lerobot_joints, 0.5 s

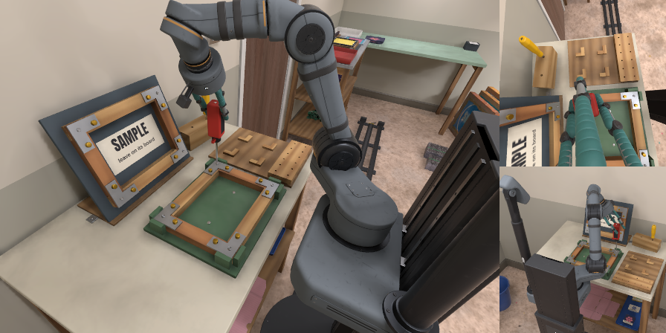R joints 50 -75 19 80 -68 111 43, 515 -121 226, 10 -54 -84, -79 -55 27, 49. Torso joints 699. Base. Camera 124 487 582, 32 -72 -62, -89 -46 7
{"j1.pos": 49.6, "j2.pos": -75.5, "j3.pos": 19.0, "j4.pos": 80.1, "j5.pos": -67.8, "j6.pos": 110.9, "j7.pos": 43.2, "grip.pos": 38, "t1.pos": 698.9, "forward.pos": 0.0, "left.pos": 0.0, "turn_left.pos": 0.0}

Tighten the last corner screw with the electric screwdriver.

{"j1.pos": 50.2, "j2.pos": -75.8, "j3.pos": 19.6, "j4.pos": 80.6, "j5.pos": -66.8, "j6.pos": 109.7, "j7.pos": 44.1, "grip.pos": 31, "t1.pos": 698.5, "forward.pos": 0.0, "left.pos": 0.0, "turn_left.pos": 0.0}
